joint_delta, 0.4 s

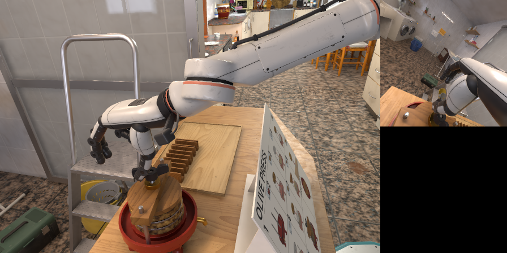R joints -36 47 59 -65 41 59, 833 430 224, 34 0 -94, 94 2 34, 75, tips 23 16 177, 34 112 178, 9 112 178, -14 57 94, -30 55 85. Torso joints 557. Base. Camera 481 781 555, 39 -79 -47, -91 -40 -7

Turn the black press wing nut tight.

R533449589474440554493t499507500m500500500r500500499l500500500 B500500500
